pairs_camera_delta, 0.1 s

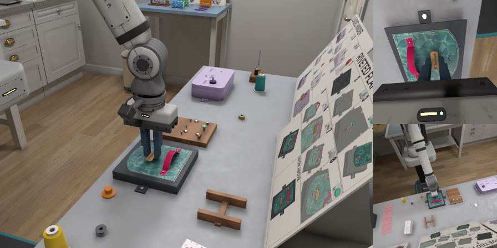R -79 64 755, -1 87 49, -94 -18 28, 15. Camera 472, 2 -87 -49

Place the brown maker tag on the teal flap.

position x=+0 y=+5 z=+3 grip=-4
